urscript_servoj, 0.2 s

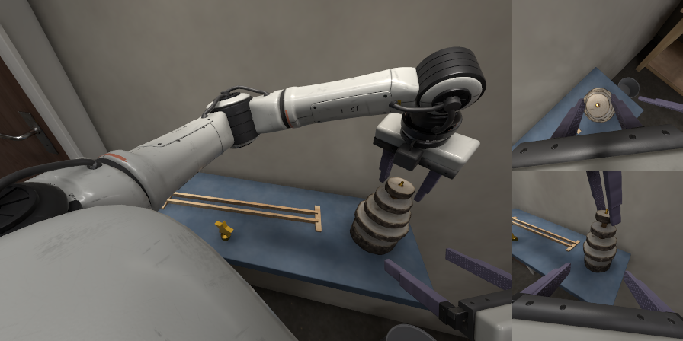R joints 27 23 -33 110 -127 62 -16, 516 10 98, 44 73 -53, 86 -52 0, 128. L joints 82 26 -68 91 -118 96 56, 588 116 188, 40 -1 -92, -3 -100 0, 63. Torso joints 387. Base. Head 49 40. Camera 126 64 516, 51 58 -64, 75 -66 0
servoj([0.4650, 0.4055, -0.5684, 1.9280, -2.2164, 1.0755, -0.2800]) # right
rq_move(0) # right
servoj([1.4338, 0.4591, -1.1799, 1.5920, -2.0527, 1.6810, 0.9770]) # left
rq_move(129) # left
set_torso([0.387])
set_base([0.000, 0.000, 0.0000])
set_head([0.8510, 0.6981])

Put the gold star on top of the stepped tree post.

servoj([0.4646, 0.4059, -0.5684, 1.9290, -2.2169, 1.0754, -0.2798]) # right
servoj([1.4516, 0.4620, -1.1685, 1.6062, -2.0362, 1.7053, 0.9841]) # left
